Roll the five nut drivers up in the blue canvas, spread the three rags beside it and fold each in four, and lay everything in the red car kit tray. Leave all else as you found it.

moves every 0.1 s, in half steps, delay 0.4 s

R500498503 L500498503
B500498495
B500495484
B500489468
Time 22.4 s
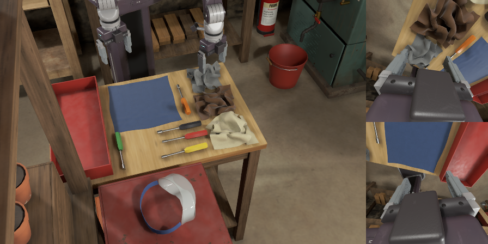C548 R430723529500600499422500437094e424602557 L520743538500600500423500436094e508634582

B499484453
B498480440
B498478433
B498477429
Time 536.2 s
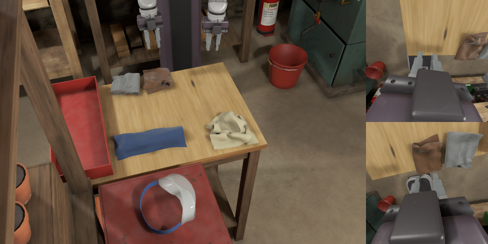C548 R462738562506597476403500476030e456615596 L522740562491599489401490490027e532626607

R544496488503470505500 L535492506498524493500
R540496490503472505500 L532492506498522493500
R539498491503472505500 L530494505499522492500
R542496491505472504500 L529494506501522493500
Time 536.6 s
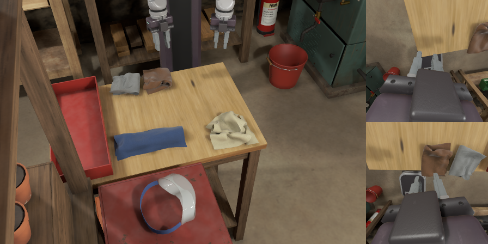C548 R472737559505598480412495453033e463615593 L531738563494599489401496511030e536624608

R543496489505472504500 L529494506501520493500
R544496488503474503503 L529494506500520494504
R539496491503476503500 L526494504500518494500
R536496491503478503500 L523494504500516494500
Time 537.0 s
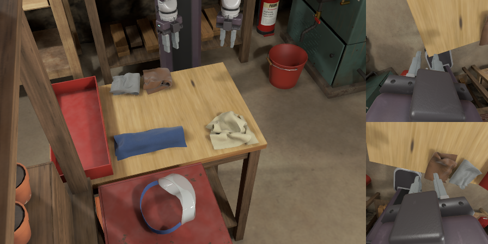C548 R481737556503599484425492435033e471615589 L537737564498599489404501528030e539622608

R531498492502482501500 L519494503500514494500
R526498494502484501500 L516496503501512496503
R521498497502488501500 L512498502501510496500
R515498497500492503500 L509498502500508497500
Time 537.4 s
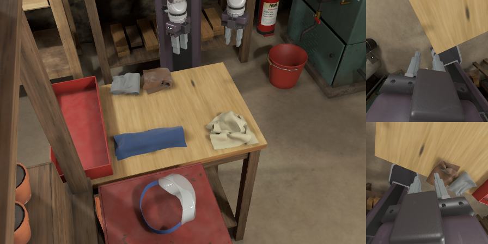C548 R489736554503599488438493422036e476616589 L543736565500599489409505542034e542621609

R510498498500496500500
R503498500500498500500
L500498503
hold
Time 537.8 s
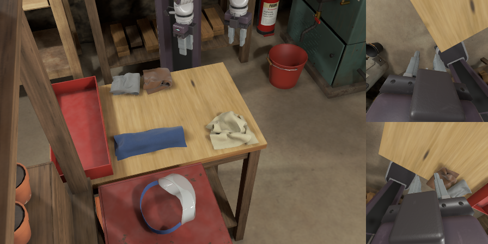C548 R495736552503599490447493415036e479618589 L546736565502599490413507550037e544621609

R500498503
hold
L499498502
L497500500
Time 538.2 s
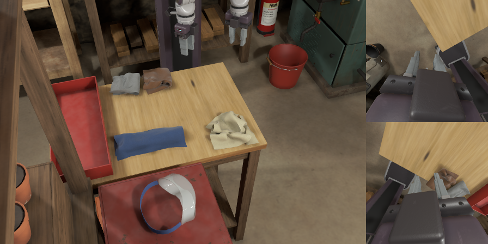C548 R496736552502599490449493414036e480618589 L547736565502599489414507550037e544621609

hold
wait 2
B504499500
B515497500
B528495500
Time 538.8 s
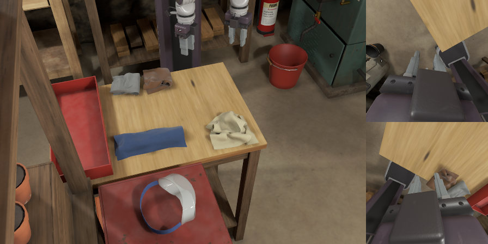C548 R496736552502599490449493414036e480618589 L547736565502599490414507550037e544621609

B539492500
B548490499
B554489499
B555489500
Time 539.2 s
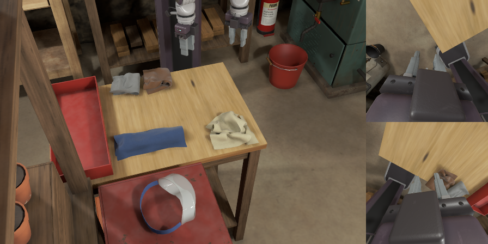C548 R496735549502599489449492415036e480618587 L547735562502599489414508550037e544621606

B552490500
B546491500
B537493499
B526495500
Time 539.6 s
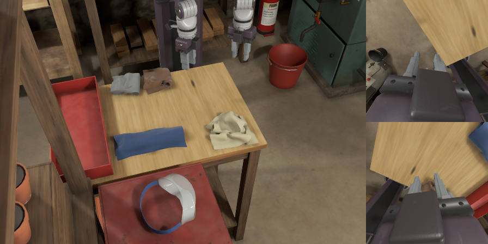C548 R497736526502599490449493415036e481619567 L548736539502599490414507551037e545621587

B514497500
hold
hold
hold
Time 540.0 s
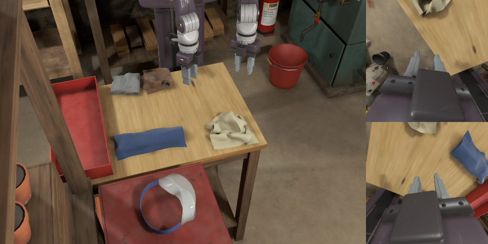C548 R498736507502599490448493415036e482618547 L549736520502599490414507551037e546621567

hold
hold
hold
hold
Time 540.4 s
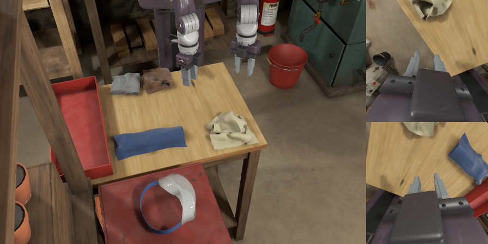C548 R498736507502599490449492415036e482618543 L549736519503599489414508551037e546621563

hold
hold
R501502498500494500500 L500502500500502500500
R504506493500488500500 L500506494500506500500
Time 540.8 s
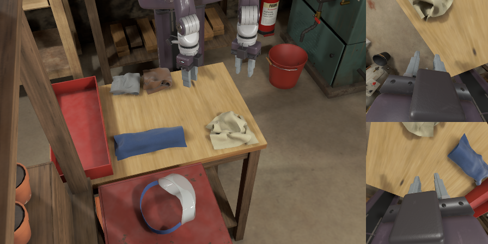C548 R498736506502599490448493415036e482618543 L549736518502599490414507551037e546621563

R506508490500484503500 L499508492501508498500
R508508488500480503500 L499510492501508498503
R508510488500476503500 L498512493501510498500
R507512485499474502500 L499512492500512500500
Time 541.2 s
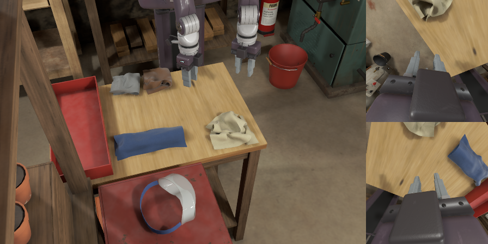C548 R498737506503599490451493413036e482619543 L549737518502599490415507552037e546621563

R509514484499472502500 L499514489500514500500
R509516484500470503500 L499514486501514498500
R510516482500466503500 L499516486501514498500
R511518481500466503500 L499516486501516498500
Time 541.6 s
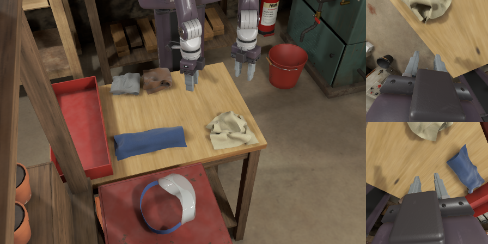C548 R500739502502600491465492406036e483622541 L549739516503600491419508558040e546624561

R511518481500466503500 L499518486503516500500
R512518479500464503500 L499518486501516498500
R511518478500464503500 L500518484500516500500
R510518479500466503500 L499516486500516500503
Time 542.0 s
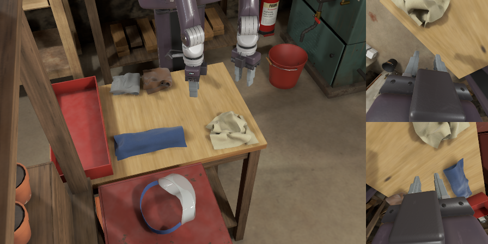C548 R502743498502600492489492401036e484627539 L549743513502600491425507566040e546628558

R510516482500466500500 L499516486501514498500
R510516482500466500500 L499516486501514498500
R510516482499468502500 L498516487501514498500
R510514482500470503500 L499514489500514500500
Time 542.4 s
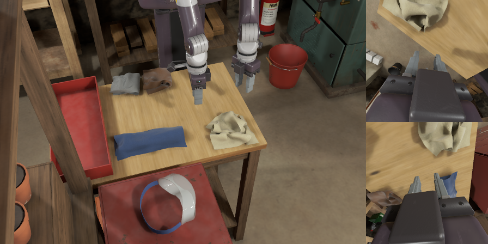C548 R505747493501600493515493401036e486633536 L549747509501600493434506575041e546634555

R509512484500474503500 L499514489500512500500
R508510488500476500500 L499512489500510500500
R506510490500478500500 L498510493500510500500
R505508491500482500500 L500506494500508500503
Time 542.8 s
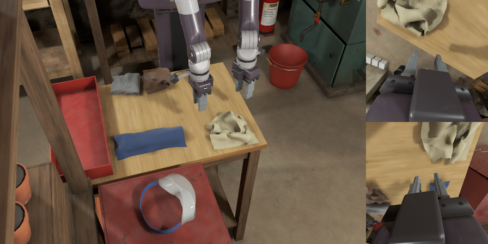C548 R507751489501600494539494408036e487640534 L548751506502600494442506582043e546639553

R504506493500488500500 L500504494500506500500
R503504497500492500500 L500504497500504500500
R501502498
R500498500497498500500 L499498502500500500503
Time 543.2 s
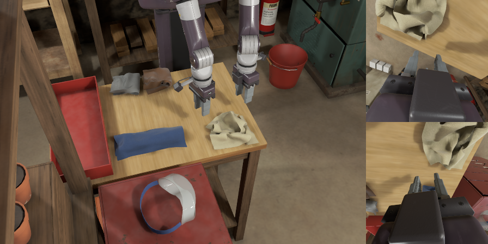C548 R508754486501600495554495416036e487645532 L548754503501600495449505586043e546643551

L499498502500500500503
R500498503500500500500
L500498503
hold
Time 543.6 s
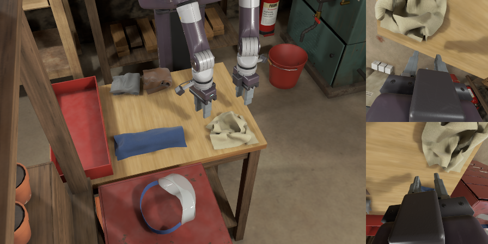C548 R509755485501600495559495419036e487648532 L548755502501600495451505587046e546645551

hold
R497498500500506500500 L499500502500498500496
R496498499501514498500 L497504500500496500493
R494498498503520497500 L497506500500494503500
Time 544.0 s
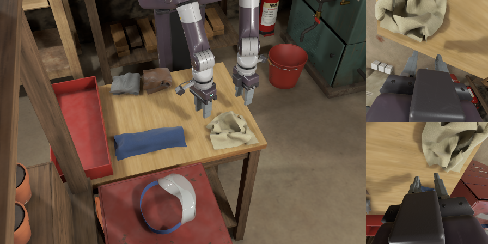C548 R509755485501600495559495419036e488648532 L548755502501600495451505587046e546645551

R493498496503524497500 L496508502500492503497
R493498496503528497500 L496510502500492503500
R493500496503532497500 L494512500500492503500
R491500495503534497500 L494512500500490503500
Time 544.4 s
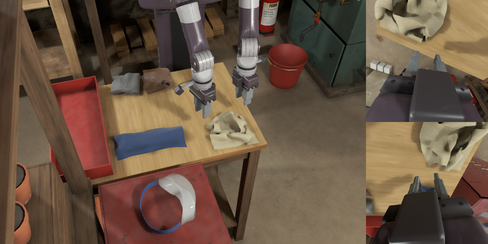C548 R509755484502600495553495416036e487648532 L548755502501600495449505586039e546645551

R491500495503534497500 L493512499500490503495
R492500494504532498500 L494514500500492503500
R494500495504532498500 L494514500499494502497
R494498498503532497500 L496512499500496500500
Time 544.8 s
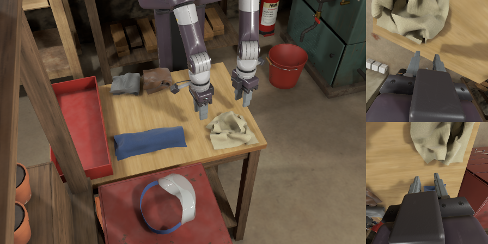C548 R507755483503600497533496406036e486649531 L547758502499600496444503583036e546648550

R494498498503530497500 L494512500500496500500
R494500498504530498500 L496512499
R495502496503530500500 L497514500499498502500
R497502497503530500500 L497514500
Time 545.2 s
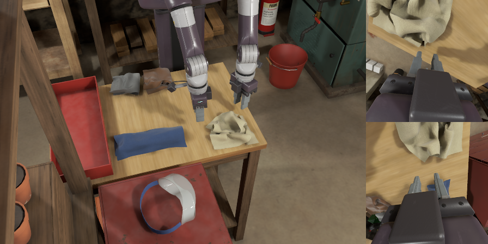C548 R505755481505600499509498400036e484650530 L546761501498600496439502580028e546651549

R497500497503530500500 L496514502500498500500
R497502497503530500500 L494516500
R497502497503530500500 L496514499
R497502500503528500500 L497514500
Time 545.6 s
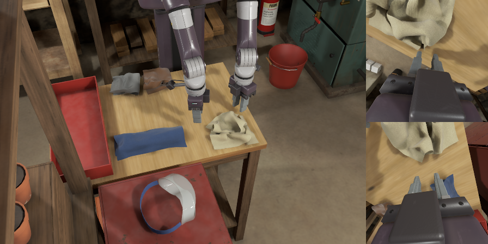C548 R504756480506600500487501401036e483652529 L545765501497600496438502578028e546654549

R497502500503524500500 L497512500
R497500500503518500500 L497508500
R500500500500512500500 L497504503
L499502502
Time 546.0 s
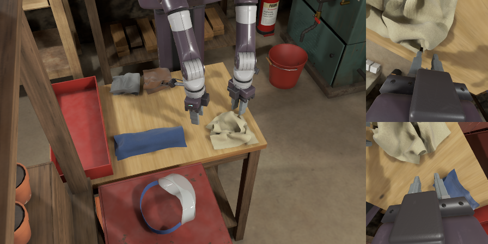C548 R504756479506600501465503407036e482654528 L544768501497600496437501578028e545658548

hold
R499496502500500500500
hold
hold
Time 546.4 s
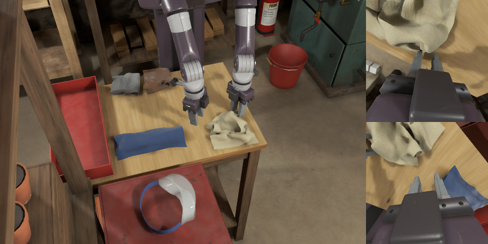C548 R504757479507600501454504412036e481655528 L544770500497600496437502578028e545660548

L496500499
L490504497
L488506495
L491504495500498500494
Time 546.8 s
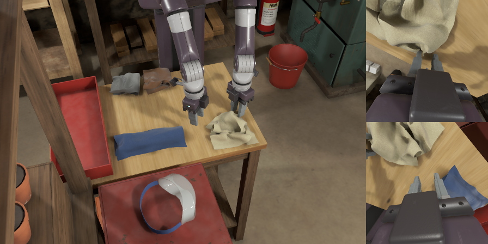C548 R503757479507600501453504412036e481655528 L544770500497600496437502578028e545660548

L497500495
R500498503 L500500497500500500492
L503500500500500500495
L504498498500500500493
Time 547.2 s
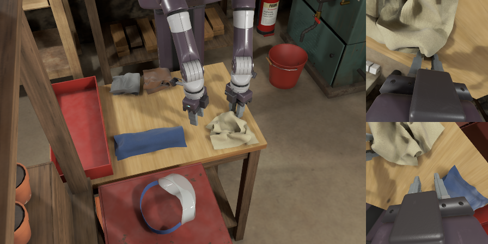C548 R503757479507600501453504412036e481655528 L542772499497600496437502578028e544662548

L504496498
L504496498500500500496
L504498498
hold
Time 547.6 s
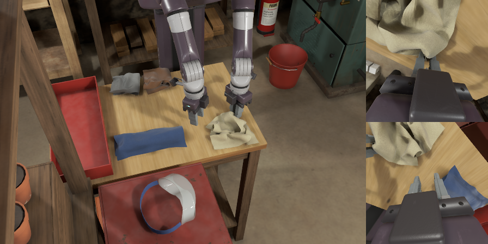C548 R503757479507600501453504412036e481655528 L542772498498600496437501577011e543664548

L502498501
L502498501497500500497
hold
L500498503500500500500
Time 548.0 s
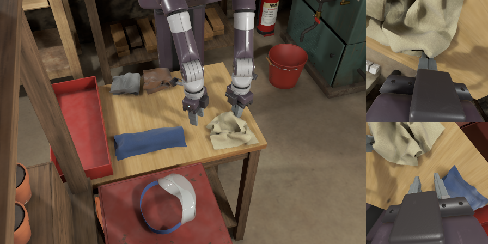C548 R503757479507600501453504412036e481655528 L543772497498600496437501577005e544664548

hold
L499498502500500500497
hold
hold
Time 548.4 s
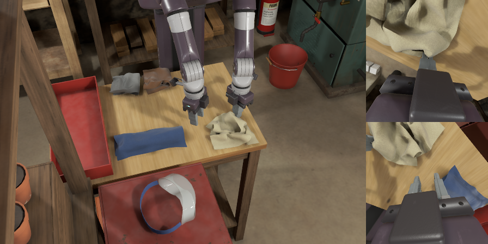C548 R503757479507600501453504412036e481655528 L543772497497600495437502577002e544664548

hold
R508504506500504500500 L502494504498504506500
R517512511502510501500 L505492507497506513500
R525520516502516504500 L506488508496508517500
R530524517502518504500 L508488509493510520500
R530524517502520504500 L508486509492512522500
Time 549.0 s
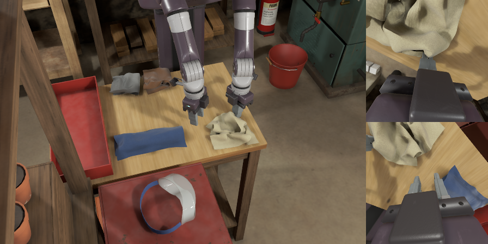C548 R503757479507600501453504412036e481655528 L543772497497600496437502577002e544664548

R529522519502518504500 L506486508492512522500
R524518515500514503500 L505488507494510519500
R517512511499510502500 L502492507496506515500
R508506506499506502500 L502494504
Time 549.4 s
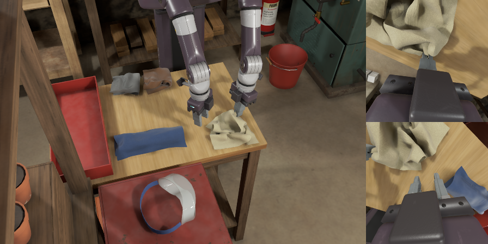C548 R508761481505600502445505417036e485659529 L544770498486599493441498581002e549661548

R502500504 L499496504499502502500
hold
L499498502
hold
